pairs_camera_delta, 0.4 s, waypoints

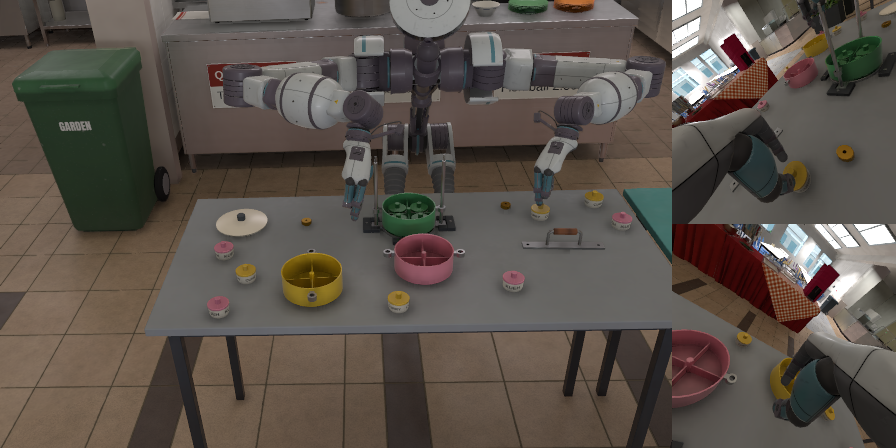R 51 -37 1659, -6 88 48, -21 45 -87, 13, tips 21 34 153, 23 82 155, 9 54 93. L 584 -78 1850, 2 87 49, 53 -42 73, 11, tips 22 -36 153, 23 -80 155, 8 -54 93. Camera 1001, -4 -85 -53

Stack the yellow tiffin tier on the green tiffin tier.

R: position x=-102 y=+97 z=-65 rotation rx=+0.1 ry=+24.8 rz=+9.8 grip=+1 thumb thumb_x=+0 thumb_y=+0 thumb_z=+0 index index_x=+0 index_y=+0 index_z=+0 middle middle_x=+0 middle_y=+0 middle_z=+0 | L: position x=+0 y=+0 z=+0 grip=+1 thumb thumb_x=+0 thumb_y=+0 thumb_z=+0 index index_x=+0 index_y=+0 index_z=+0 middle middle_x=+0 middle_y=+0 middle_z=+0
